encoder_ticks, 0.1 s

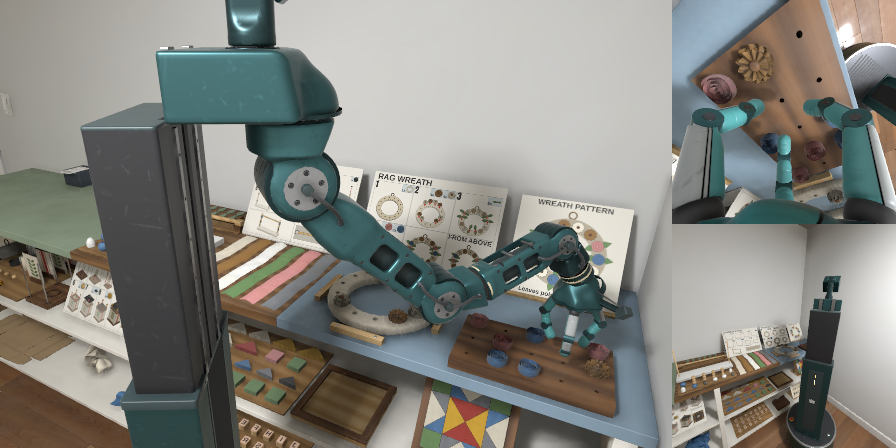R joints -18 40 71 -12 -74 -162, 628 154 943, -1 0 -100, -100 1 1, 53, tips 0 -35 153, 30 17 152, -30 17 153. Torso joints 714. Base. Camera 119 -634 1535, 3 93 -38, 100 -3 0
1846,2507,2858,1914,1207,200,53,0,-35,153,30,17,152,-30,17,153,714,0,0,2048

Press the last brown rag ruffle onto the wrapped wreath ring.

1882,2584,2702,1915,1295,204,53,0,-35,153,30,17,152,-30,17,153,714,0,0,2048
